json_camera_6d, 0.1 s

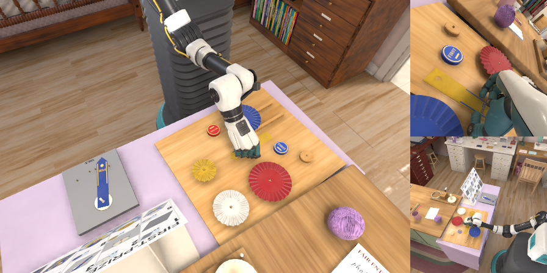R 128 45 791, 2 55 83, 55 69 -47, 16, tips 17 25 107, 17 67 108, 6 44 72, -10 40 64, -21 39 58. Base. Camera 693, -2 -55 -84
{"arm": {"position": [0.128, 0.045, 0.791], "rotation": [0.835, -0.469, 0.290, 0.550, 0.687, -0.474], "gripper": 0.016, "thumb": [0.017, 0.025, 0.107], "index": [0.017, 0.067, 0.108], "middle": [0.006, 0.044, 0.072], "ring": [-0.010, 0.040, 0.064], "little": [-0.021, 0.039, 0.058]}, "base": [0.000, 0.000, 0.000]}

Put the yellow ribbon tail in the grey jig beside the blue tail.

{"arm": {"position": [0.128, 0.043, 0.788], "rotation": [0.835, -0.469, 0.290, 0.550, 0.689, -0.472], "gripper": 0.001, "thumb": [0.018, 0.035, 0.104], "index": [0.019, 0.056, 0.104], "middle": [0.006, 0.044, 0.069], "ring": [-0.010, 0.040, 0.061], "little": [-0.020, 0.040, 0.056]}, "base": [0.000, 0.000, -0.001]}
